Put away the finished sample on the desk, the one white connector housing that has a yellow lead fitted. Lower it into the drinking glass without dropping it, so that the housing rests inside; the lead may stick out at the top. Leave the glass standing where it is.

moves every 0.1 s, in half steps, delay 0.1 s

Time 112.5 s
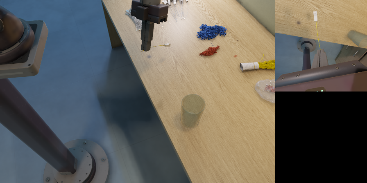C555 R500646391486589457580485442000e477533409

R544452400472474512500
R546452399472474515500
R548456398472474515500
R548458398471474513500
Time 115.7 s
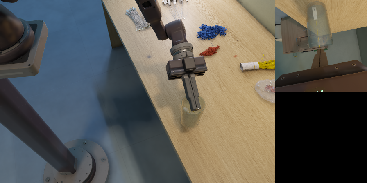C555 R533653338514532406598508518000e486580398

R500500500500500500525
hold
hold
hold
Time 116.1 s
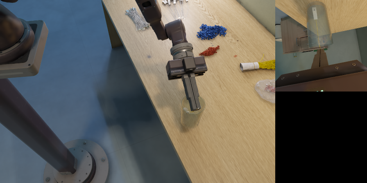C555 R533653338514532406598508518007e486580398

hold
hold
R500496504500500500507
R499490510
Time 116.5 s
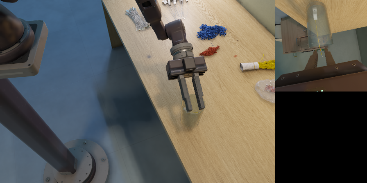C555 R533653339514532406598508518033e486580398

R496476521501500502520
R496456531
R494432536500500500530
R493412535
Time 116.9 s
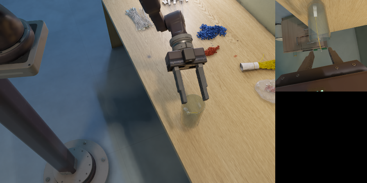C555 R532644344515533407598508518074e485571403

R496406531500500500530
R497416523
R497436514497502499507
R498458508
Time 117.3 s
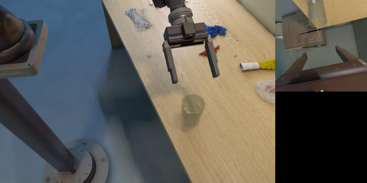C555 R531627350515533407598508518110e483554407

R498476504
hold
R500498500
R502502499500500500500
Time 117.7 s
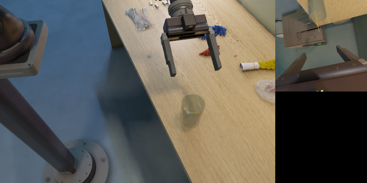C555 R531623350514532406598508518110e482552408

hold
R500500500
hold
hold
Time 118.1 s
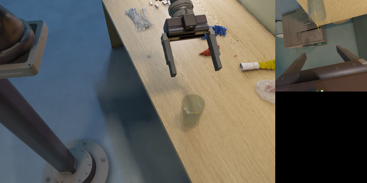C555 R531623350514532406598508518110e482552408

hold
hold
hold
hold
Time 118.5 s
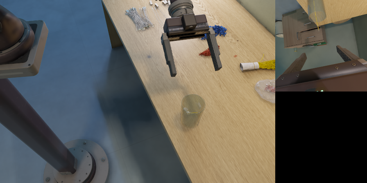C555 R531623350514532406598508518110e482552408

hold
hold
hold
hold
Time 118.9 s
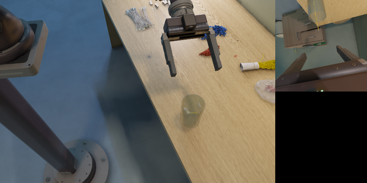C555 R531623350514532406598508518110e482552408

hold
hold
hold
hold
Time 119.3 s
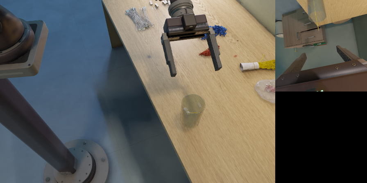C555 R531623350514532406598508518110e482552408

done
